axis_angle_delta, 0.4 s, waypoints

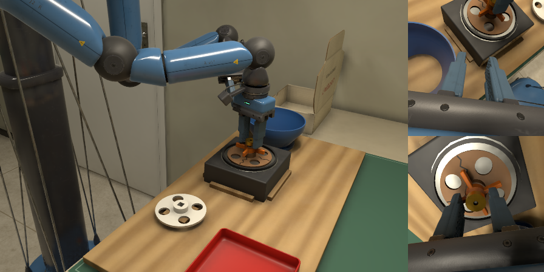R 520 186 127, 0 0 -100, -97 23 0, 37. L 412 317 167, 56 -49 -67, -66 -75 0, 30. Base. Camera 882 -565 557, -50 74 -46, 82 57 2

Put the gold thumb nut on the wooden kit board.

right position: 0.0 0.0 -0.1; rotation: 0.00 0.00 -1.00 51.4; gripper: 3.7
left position: 0.0 0.0 0.0; rotation: -0.02 0.17 0.99 0.8
base: 0.0 0.0 0.0
